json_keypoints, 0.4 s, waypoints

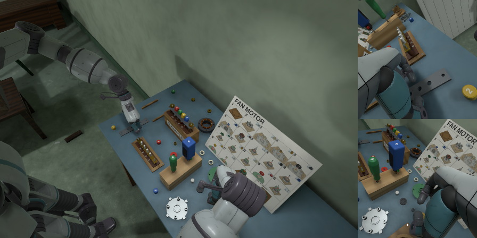R 534 -360 201, -30 7 -95, 77 61 -20, 8, tips 24 38 133, 26 78 136, 9 54 92. L 467 199 2, 0 1 -100, -3 100 1, 21, tips 24 -29 134, 25 -87 135, 8 -54 93. Base. Camera 286 -554 999, 32 53 -79, 84 -55 -2
{"right": {"points": [570.5, -368.4, 315.0, 523.7, -368.1, 203.7, 544.9, -351.3, 198.2], "thumb": [24.0, 38.2, 133.0], "index": [26.2, 78.5, 135.6], "middle": [8.9, 54.0, 92.2]}, "left": {"points": [466.9, 198.4, 122.0, 466.7, 219.7, 2.1, 468.0, 178.4, 1.9], "thumb": [23.9, -28.7, 133.5], "index": [25.3, -87.0, 135.4], "middle": [8.0, -53.9, 92.9]}, "base": [0.0, 0.0, 0.000]}

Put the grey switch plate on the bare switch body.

{"right": {"points": [570.2, -368.2, 314.8, 523.4, -368.0, 203.4, 544.6, -351.2, 197.9], "thumb": [24.0, 37.6, 133.0], "index": [26.6, 78.4, 135.6], "middle": [8.9, 54.2, 91.7]}, "left": {"points": [466.9, 198.0, 119.9, 466.7, 219.7, 0.1, 468.1, 177.7, -0.2], "thumb": [24.0, -28.0, 133.3], "middle": [8.0, -53.9, 92.8]}, "base": [0.0, -0.1, 0.000]}
